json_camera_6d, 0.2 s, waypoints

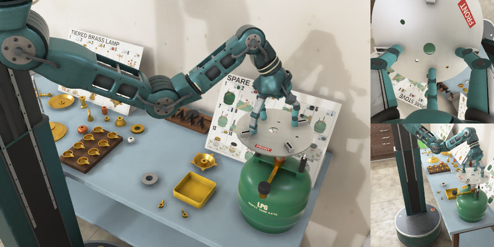R 229 -13 1009, 1 80 60, -98 -13 18, 86, tips 0 -76 152, 54 31 155, -14 8 153. Base. Camera 928, 0 -80 -61
{"arm": {"position": [0.229, -0.013, 1.009], "rotation": [-0.220, 0.585, -0.781, -0.976, -0.127, 0.180], "gripper": 0.086, "thumb": [0.000, -0.076, 0.152], "index": [0.054, 0.031, 0.155], "middle": [-0.014, 0.008, 0.153]}, "base": [0.000, 0.000, 0.000]}

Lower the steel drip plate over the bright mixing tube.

{"arm": {"position": [0.246, 0.000, 1.000], "rotation": [-0.220, 0.574, -0.789, -0.975, -0.141, 0.169], "gripper": 0.119, "thumb": [0.000, -0.098, 0.144], "index": [0.078, 0.045, 0.147], "middle": [-0.014, 0.008, 0.153]}, "base": [0.000, 0.000, 0.000]}
